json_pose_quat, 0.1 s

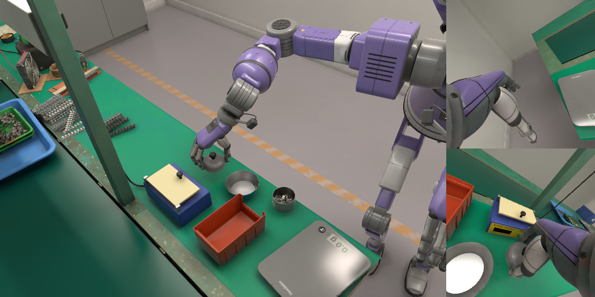R 443 -544 67, 1 -1 -100, 74 -67 1, 58, tips 16 10 125, 21 82 125, 4 84 125, -13 77 122. L 564 18 247, 0 0 -100, -100 0 0, 96, tips 15 12 123, 21 -106 124, 4 -106 125, -13 -107 122. Camera 1052 -37 832, -59 -45 -67, -53 84 -10
{"right": {"position": [0.443, -0.544, 0.067], "rotation": [0.006, 0.915, 0.404, 0.004], "gripper": 0.058, "thumb": [0.016, 0.010, 0.125], "index": [0.021, 0.082, 0.125], "middle": [0.004, 0.084, 0.125], "ring": [-0.013, 0.077, 0.122]}, "left": {"position": [0.564, 0.018, 0.247], "rotation": [0.000, 0.707, -0.707, 0.000], "gripper": 0.096, "thumb": [0.015, 0.012, 0.123], "index": [0.021, -0.106, 0.124], "middle": [0.004, -0.106, 0.125], "ring": [-0.013, -0.107, 0.122]}}

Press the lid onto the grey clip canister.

{"right": {"position": [0.442, -0.508, 0.097], "rotation": [0.014, 0.898, 0.440, 0.008], "gripper": 0.043, "thumb": [0.017, 0.047, 0.117], "index": [0.021, 0.060, 0.122], "middle": [0.005, 0.071, 0.123], "ring": [-0.012, 0.071, 0.121]}}
